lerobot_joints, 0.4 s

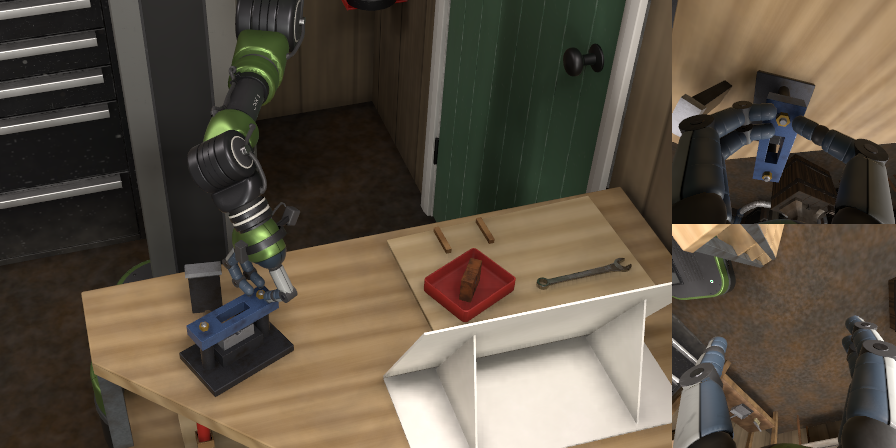R joints -2 55 20 1 -115 2, 661 -198 184, 0 0 -100, 100 0 0, 126, tips 0 -75 146, 12 74 147, -12 74 147. L joints -4 5 87 -34 -71 -119, 542 243 100, 0 -1 -100, 62 78 -1, 16, tips 0 17 129, 12 -16 130, -12 -16 131. Torso joints 828. Base. Camera 1667 448 1285, -74 -6 -67, -8 100 0
{"right_j1.pos": -2.0, "right_j2.pos": 54.9, "right_j3.pos": 20.0, "right_j4.pos": 1.4, "right_j5.pos": -114.8, "right_j6.pos": 2.1, "right_grip.pos": 100, "right_thumb_x.pos": 0.0, "right_thumb_y.pos": -74.9, "right_thumb_z.pos": 145.6, "right_index_x.pos": 11.5, "right_index_y.pos": 73.6, "right_index_z.pos": 146.7, "right_middle_x.pos": -11.5, "right_middle_y.pos": 73.6, "right_middle_z.pos": 146.7, "left_j1.pos": -4.3, "left_j2.pos": 5.4, "left_j3.pos": 86.8, "left_j4.pos": -33.7, "left_j5.pos": -70.5, "left_j6.pos": -118.7, "left_grip.pos": 12, "left_thumb_x.pos": 0.0, "left_thumb_y.pos": 16.7, "left_thumb_z.pos": 129.4, "left_index_x.pos": 11.5, "left_index_y.pos": -15.8, "left_index_z.pos": 130.5, "left_middle_x.pos": -11.5, "left_middle_y.pos": -16.1, "left_middle_z.pos": 130.6, "t1.pos": 828.1, "forward.pos": 0.0, "left.pos": 0.0, "turn_left.pos": 0.0}

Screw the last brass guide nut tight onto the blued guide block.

{"right_j1.pos": -2.0, "right_j2.pos": 54.8, "right_j3.pos": 20.2, "right_j4.pos": 1.4, "right_j5.pos": -115.0, "right_j6.pos": 2.1, "right_grip.pos": 100, "right_thumb_x.pos": 0.0, "right_thumb_y.pos": -74.8, "right_thumb_z.pos": 145.6, "right_index_x.pos": 11.5, "right_index_y.pos": 73.6, "right_index_z.pos": 146.8, "right_middle_x.pos": -11.5, "right_middle_y.pos": 73.6, "right_middle_z.pos": 146.8, "left_j1.pos": -5.3, "left_j2.pos": 15.2, "left_j3.pos": 74.1, "left_j4.pos": -37.9, "left_j5.pos": -102.2, "left_j6.pos": -72.9, "left_grip.pos": 5, "left_thumb_x.pos": 0.0, "left_thumb_y.pos": 11.7, "left_thumb_z.pos": 129.4, "left_index_x.pos": 11.5, "left_index_y.pos": -10.8, "left_index_z.pos": 130.5, "left_middle_x.pos": -11.5, "left_middle_y.pos": -11.1, "left_middle_z.pos": 130.6, "t1.pos": 828.1, "forward.pos": 0.1, "left.pos": -0.1, "turn_left.pos": 0.0}
